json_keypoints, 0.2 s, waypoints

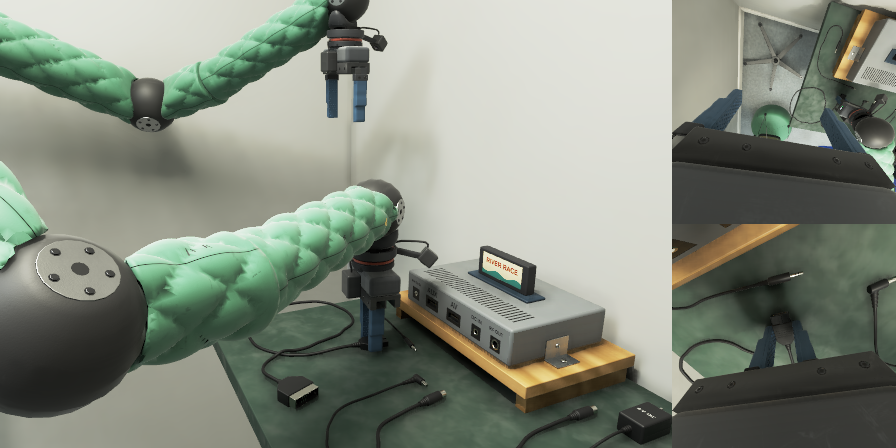R 800 -243 17, 0 0 -100, -14 -99 0, 25. L 887 39 344, 0 0 -100, 0 -100 0, 110. Camera 437 -915 410, 40 88 -26, 91 -41 0
{"right": {"points": [800.9, -243.0, 136.9, 803.6, -220.7, 16.9, 797.4, -265.2, 16.9]}, "left": {"points": [886.9, 38.2, 463.7, 886.6, -26.5, 343.5, 886.8, 103.5, 343.9]}}

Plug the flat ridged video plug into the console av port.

{"right": {"points": [803.1, -246.6, 159.1, 803.9, -236.3, 39.1, 801.2, -256.6, 39.1]}, "left": {"points": [886.6, 38.4, 463.8, 886.5, -26.4, 343.7, 886.6, 103.6, 343.9]}}
